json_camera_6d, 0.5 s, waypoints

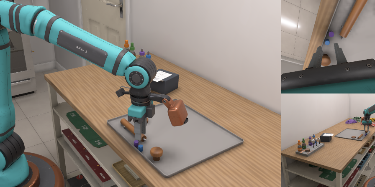R 0 136 1102, -1 90 44, 37 -41 83, 33. Base. Camera 680, 0 -90 -44
{"arm": {"position": [0.000, 0.136, 1.102], "rotation": [-0.928, -0.170, 0.333, 0.374, -0.410, 0.832], "gripper": 0.033}, "base": [0.000, 0.000, 0.000]}

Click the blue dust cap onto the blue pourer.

{"arm": {"position": [0.000, 0.146, 1.101], "rotation": [-0.928, -0.168, 0.333, 0.373, -0.405, 0.835], "gripper": 0.033}, "base": [0.000, 0.000, 0.000]}
